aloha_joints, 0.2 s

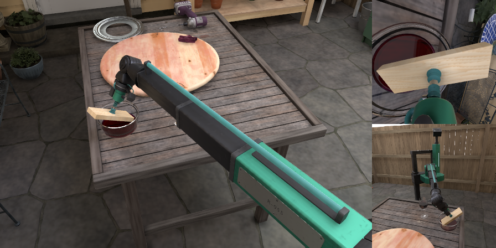R joints 25 89 221 221 34 -92 -5, 923 -285 87, 19 53 -83, 28 78 56, 0. Torso joints 506. Camera 220 409 869, 36 -65 -67, -88 -48 -1
[0.434, 1.549, 0.221, 0.221, 0.596, -1.608, -0.084, 0.00, 0.506]

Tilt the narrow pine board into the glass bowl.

[0.426, 1.541, 0.221, 0.221, 0.564, -1.596, -0.081, 0.00, 0.506]
